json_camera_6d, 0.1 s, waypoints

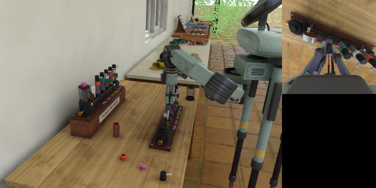R 144 28 1276, -2 93 37, -9 -37 93, 13. Base. Camera 1459, 2 -93 -36
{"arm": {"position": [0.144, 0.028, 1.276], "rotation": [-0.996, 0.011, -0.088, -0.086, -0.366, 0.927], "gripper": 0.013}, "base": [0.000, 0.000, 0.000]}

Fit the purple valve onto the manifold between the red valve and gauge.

{"arm": {"position": [0.145, 0.031, 1.276], "rotation": [-0.996, 0.016, -0.086, -0.086, -0.364, 0.927], "gripper": 0.006}, "base": [0.000, 0.000, 0.000]}
